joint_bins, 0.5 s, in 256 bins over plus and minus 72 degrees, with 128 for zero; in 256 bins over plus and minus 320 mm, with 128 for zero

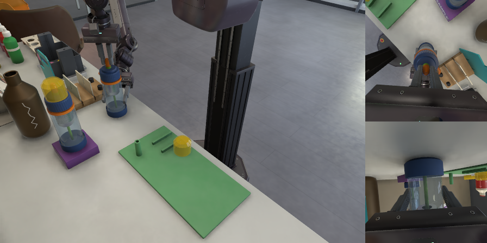R joints 49 59 -119 105 35 4 51, 407 -97 866, 58 74 -34, -78 62 0, 70. L joints 110 -6 -110 90 -67 20 61, 405 -100 1029, 0 0 -100, 81 -58 0, 16. Torso joints 809. Base. Camera 668 718 1454, -44 -62 -65, -82 58 1

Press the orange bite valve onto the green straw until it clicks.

128 128 128 128 128 128 128 139 128 128 128 128 128 128 128 85 128 128 128 128
